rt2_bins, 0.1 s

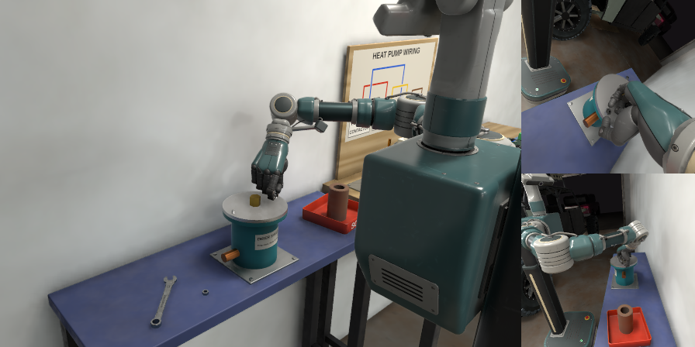R 508 -136 929, 0 0 -100, -46 89 0, 10, tips 18 29 106, 18 65 108, 6 44 74, -10 40 66, -21 39 60. Camera -198 606 1407, 66 -65 -38, -69 -72 2

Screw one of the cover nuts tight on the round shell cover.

0 128 128 128 128 128 155 227 128 128 128 128 128 128 128 128 128 128 128 128 128 128 128
